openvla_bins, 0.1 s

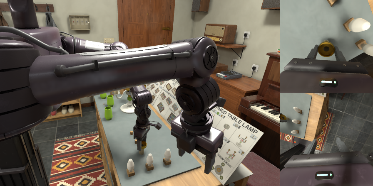R 145 176 453, 14 83 53, 67 31 -67, 68. L 11 283 933, -1 91 42, -43 37 -82, 54. Base. Camera 714, 1 -91 -41

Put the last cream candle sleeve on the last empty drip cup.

128 128 128 128 128 128 158 128 127 127 128 128 128 103 128 128 128
